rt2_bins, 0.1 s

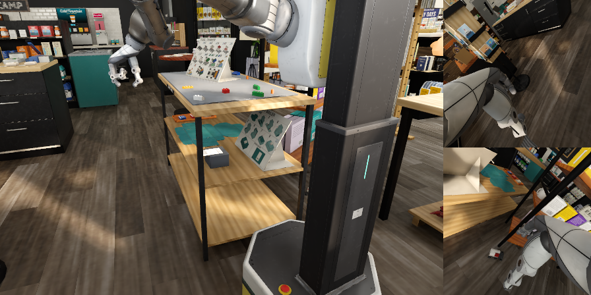R 422 -682 701, 0 0 -100, 98 19 0, 104, tips 9 -10 133, 25 110 135, 6 113 135, -12 113 131. L 394 587 993, 0 0 -100, -64 -77 0, 33, tips 14 -17 124, 16 -84 125, 7 -47 80, -11 -44 71. Base. Camera -677 745 1167, 83 -41 -38, -45 -89 -2

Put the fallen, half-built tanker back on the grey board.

0 128 128 129 128 128 128 0 128 128 128 128 128 128 128 128 128 128 128 128 128 129 128 128 128 128 174 128 128 128 128 128 128 128 128 128 128 128 128 128 126 128
